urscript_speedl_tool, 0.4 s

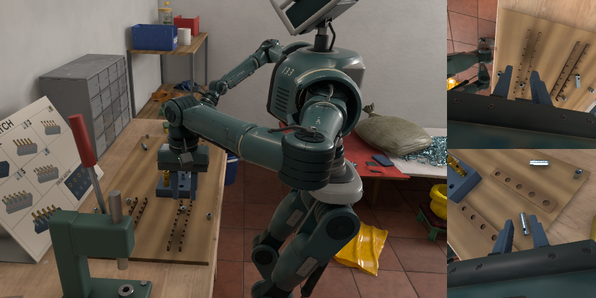R -118 535 1316, -51 67 -54, -72 0 69, 29. L -80 465 735, 0 100 0, -100 0 6, 32. Base. Camera 598, 1 42 91, 100 -3 0

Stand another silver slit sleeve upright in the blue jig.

speedl(in_tool([-0.031, 0.004, 0.032, 0.05, 0.02, -0.05]), a=5) # right
rq_move(188) # right
speedl(in_tool([0.000, 0.000, 0.000, 0.00, 0.00, 0.00]), a=5) # left
rq_move(182) # left
set_base([0.000, 0.000, 0.000])
